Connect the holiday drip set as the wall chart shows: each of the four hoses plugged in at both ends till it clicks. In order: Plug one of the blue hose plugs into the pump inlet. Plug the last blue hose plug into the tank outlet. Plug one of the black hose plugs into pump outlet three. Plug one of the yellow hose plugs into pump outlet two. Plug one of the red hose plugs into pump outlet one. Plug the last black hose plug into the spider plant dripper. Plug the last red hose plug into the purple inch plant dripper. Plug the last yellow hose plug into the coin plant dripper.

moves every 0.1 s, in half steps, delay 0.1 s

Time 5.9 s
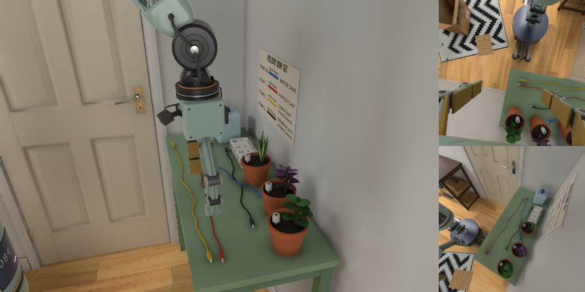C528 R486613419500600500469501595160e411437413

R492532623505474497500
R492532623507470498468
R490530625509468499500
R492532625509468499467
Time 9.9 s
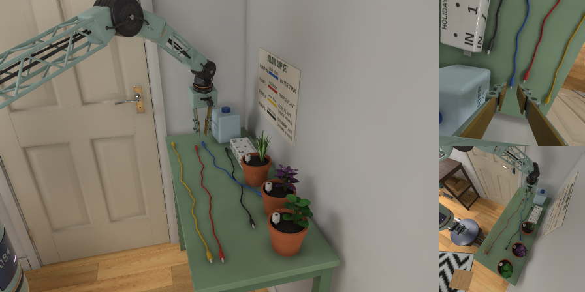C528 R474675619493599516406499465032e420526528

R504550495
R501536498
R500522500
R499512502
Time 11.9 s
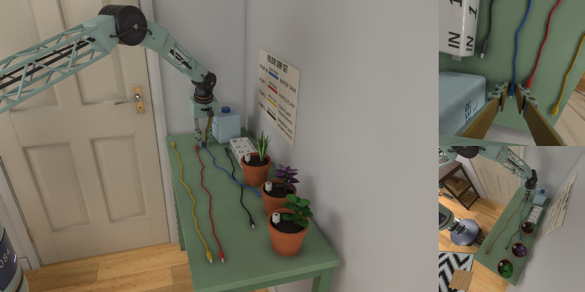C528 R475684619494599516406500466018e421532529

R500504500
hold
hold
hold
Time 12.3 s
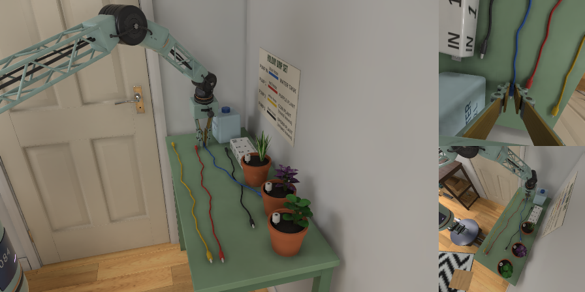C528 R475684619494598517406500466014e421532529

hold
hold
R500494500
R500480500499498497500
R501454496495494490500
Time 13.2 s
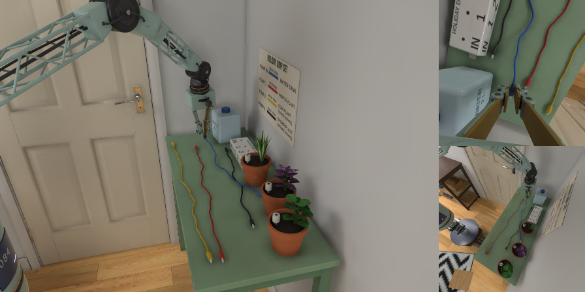C528 R476671617505599512410509456013e415520529

R514450481475470454500
R516460482476470457500
R519464479478472457500
R522468478479474460500
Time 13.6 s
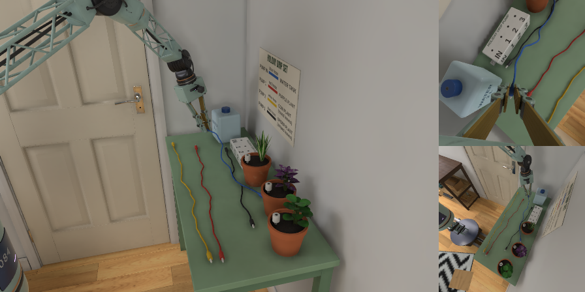C528 R479661613533594502429526434013e402509532

R526474479481474462500
R530478478481474462500
R532484479482476463500
R535490484483476461500
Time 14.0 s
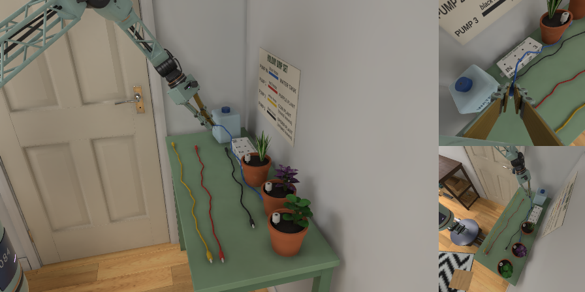C528 R484655608557582499452532418013e395504533

R538496487483474461500
R542502488481472460500
R545506489482472459500
R548508494482470457500
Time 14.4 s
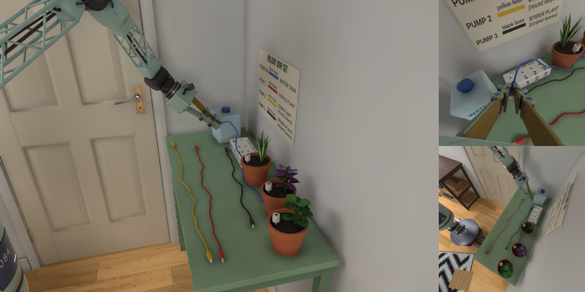C528 R492654604576565503479529407013e394507536

R551512499481468454500
R554516502480466452500
R558524504480466452500
R560530504483466455500
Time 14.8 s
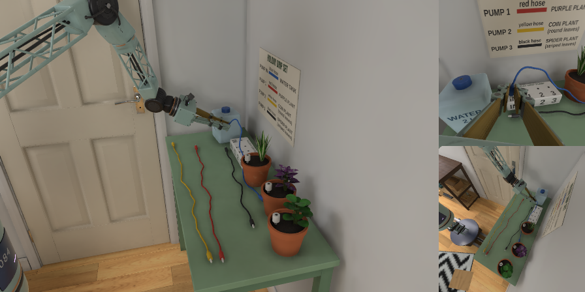C528 R503656603590541514508516402013e398520539

R557536506488472465500
R551538506493480477500
R534530505496490486500
R518518504
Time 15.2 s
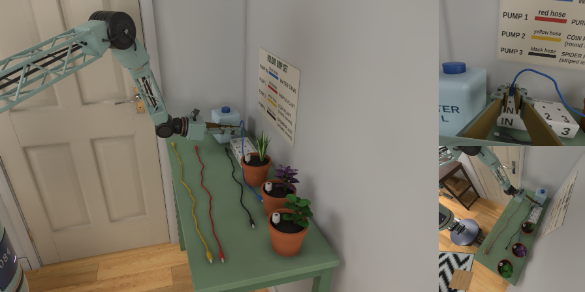C528 R515663605594520528529501404013e410539539

R506506502
hold
hold
hold
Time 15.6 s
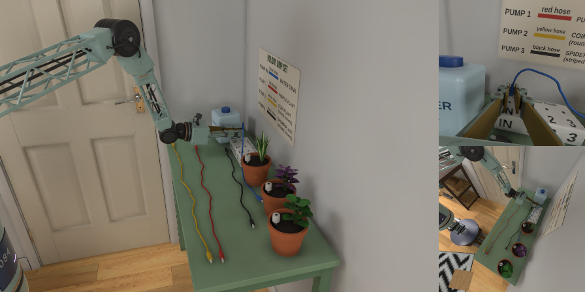C528 R518666605594518530531500405013e412543539

hold
R498508499
R497516501
R499518502
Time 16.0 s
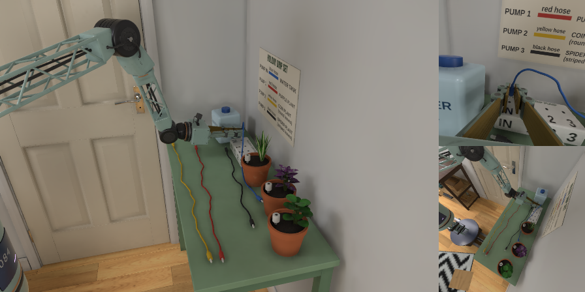C528 R517667605594518530531500405013e412544539

R500514500
R500512500
R500514500
R500520500
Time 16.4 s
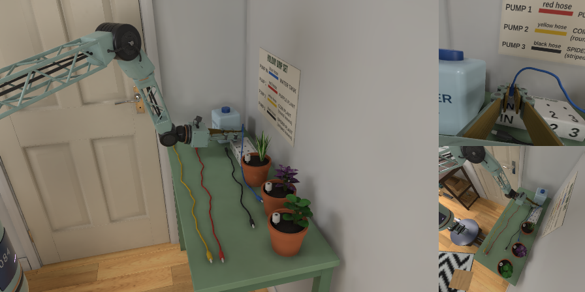C528 R517669605594518530530500405013e412547540

R500522500499498502500
R502524501
R503526499498500506500
R502528501
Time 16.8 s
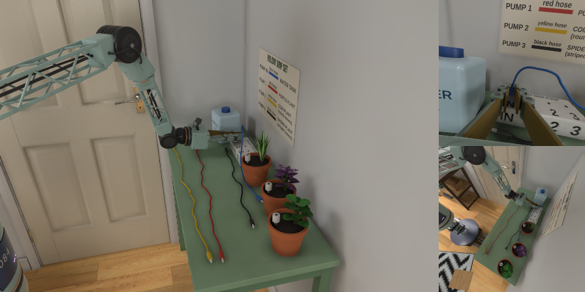C528 R517671605594516531531500405013e412549540

R502530501
hold
hold
hold
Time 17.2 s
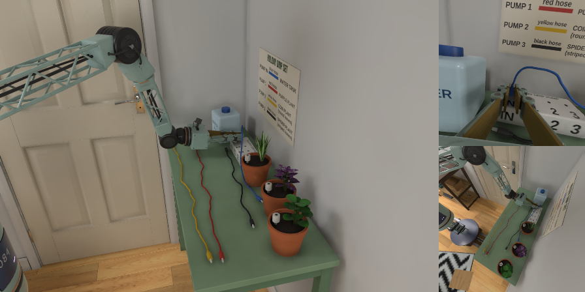C528 R517672605594517530530500405013e412550540

hold
R502514501
R502506501497498503500
R502502501
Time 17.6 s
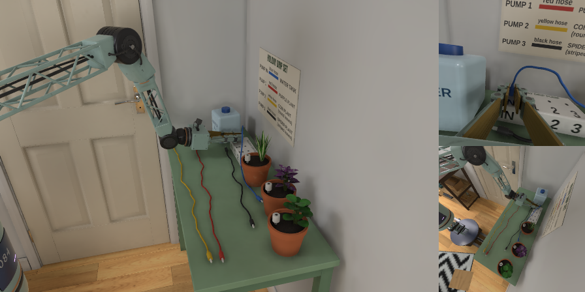C528 R517672605594517530531500405013e412550540

R500498500499500502500
R500498500500500500500
hold
hold
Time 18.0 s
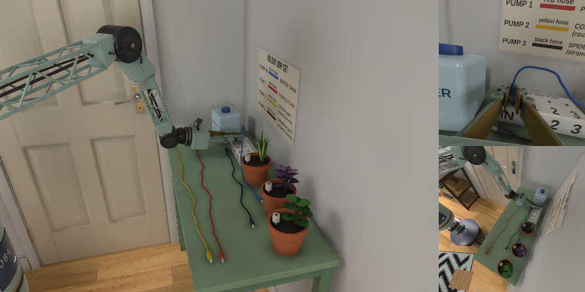C528 R517672605593518530531500405013e412548540

R500498500500500500517
hold
hold
hold
hold
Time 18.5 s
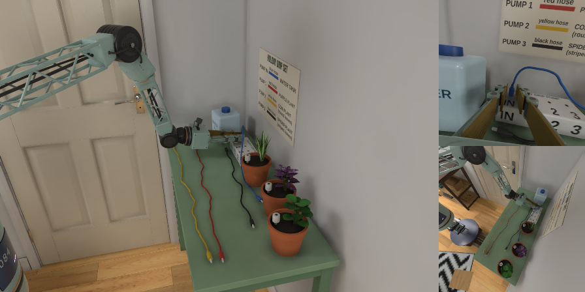C528 R517671605593518531531500405031e412548539

hold
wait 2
R490500497
R476498490
R447490481500502500500
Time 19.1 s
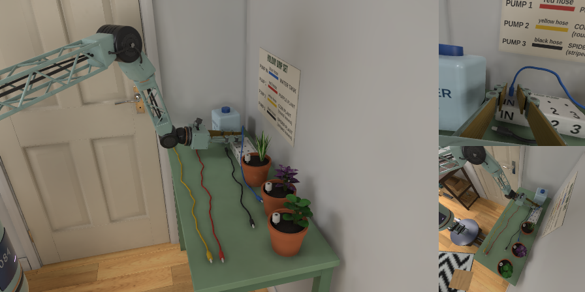C528 R517672605593518531531500405030e412548540

R424484469504506501500
R415474458511516506500
R421466445520528510500
R442458439531542514500
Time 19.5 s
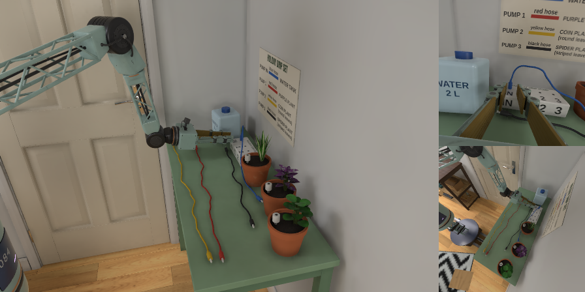C528 R502668598594519528527505404030e404540543

R464460434539552517500
R485466436545560518500
R495472437547562517500
R500480439548564515500
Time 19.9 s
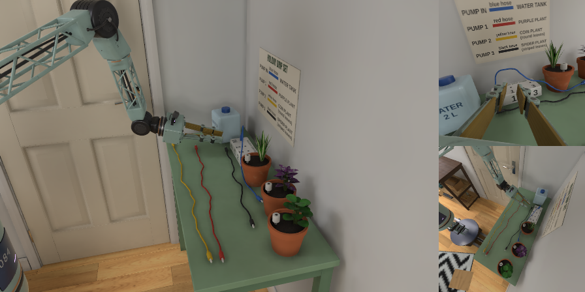C528 R493660584596527503494534406030e393527545

R505486439551564512500
R505490437551564510500
R506492435552566508500
R507494437551566506500
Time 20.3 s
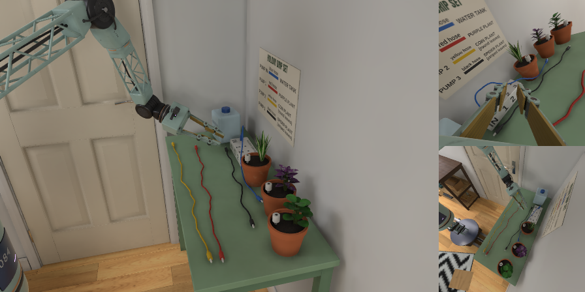C528 R493657571588540473453563438030e393520542

R507498437552568502500
R510498434552568500500
R512498437551568499500
R512500437551570497500
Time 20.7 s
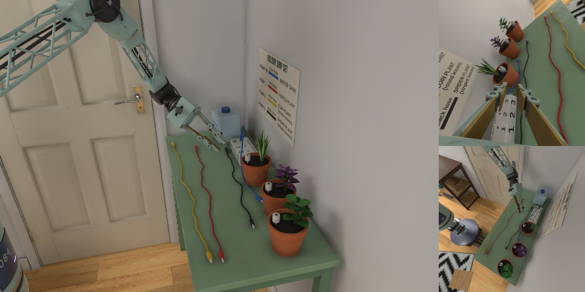C528 R495656555566557452436577503030e404512533

R514504437549570497500
R514502435547572496500
R516504436548574494500
R517504438546574494500
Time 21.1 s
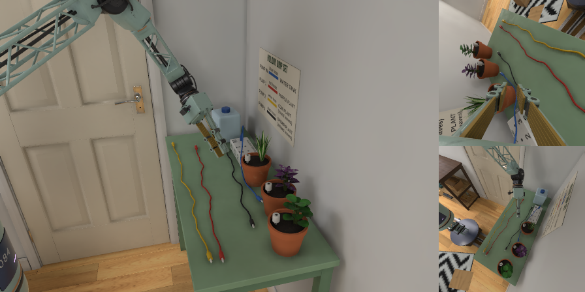C528 R497657541542574447457567560031e416505521

R519504439544574493500
R521508440544576493500
R523508440542576492500
R528508440542578494500
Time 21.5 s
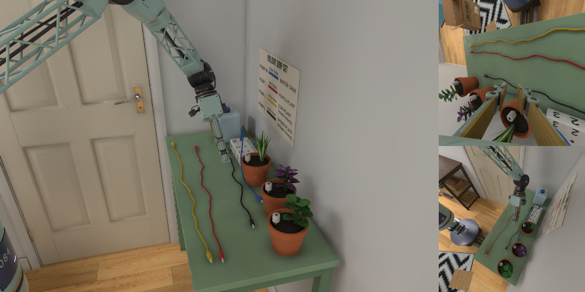C528 R501658529523586455499547588030e425499509

R533508443542578494500
R539512443540580494500
R547514446537578495500
R561518446535572496500
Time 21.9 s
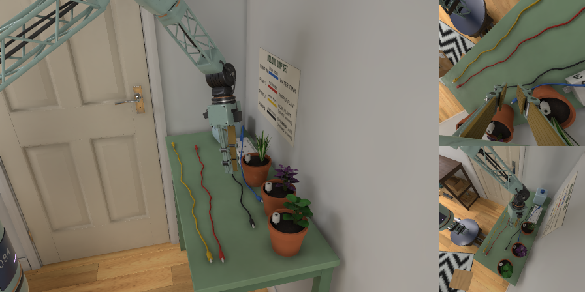C528 R507660516508596474555518582030e437493490

R576522446530562497500
R585526458521544498500
R580526473513526498500
R559518487507510498500
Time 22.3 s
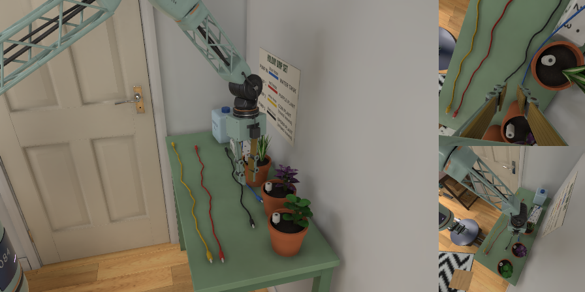C528 R523665505502600492587503550030e450496473

R535510496503502497500
R515504500
hold
hold
